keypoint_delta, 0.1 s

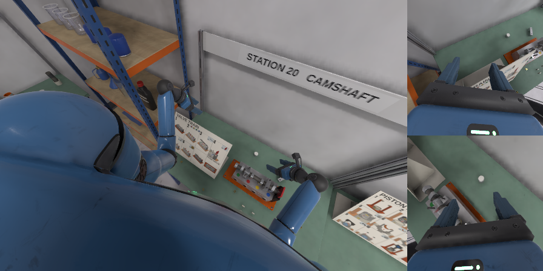R 405 739 260, -23 76 60, 94 0 35, 80. L -34 579 544, 62 76 20, 30 0 -95, 68. Base. Camera 936, 0 85 52, 100 0 0

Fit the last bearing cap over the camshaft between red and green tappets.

R547544492491502493502501503 L500500500501500500501500500 B500500500
